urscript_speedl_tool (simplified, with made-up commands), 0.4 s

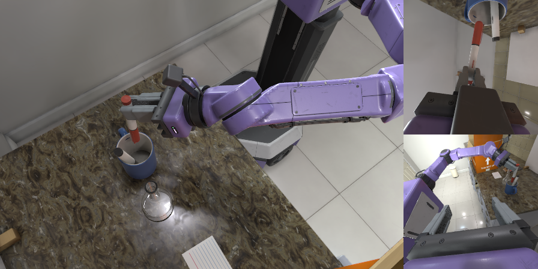R -43 407 740, 48 42 -77, -85 2 -52, 94. L -112 530 313, -88 41 22, -29 -12 -95, 15. Camera 754, 2 90 44, 100 -3 0

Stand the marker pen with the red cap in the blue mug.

right: speedl(in_tool([0.000, 0.000, 0.000, 0.00, 0.00, 0.00]), a=5)
right: rq_move(0)
left: speedl(in_tool([0.057, -0.007, 0.027, -0.01, 0.01, 0.01]), a=5)
left: rq_move(252)
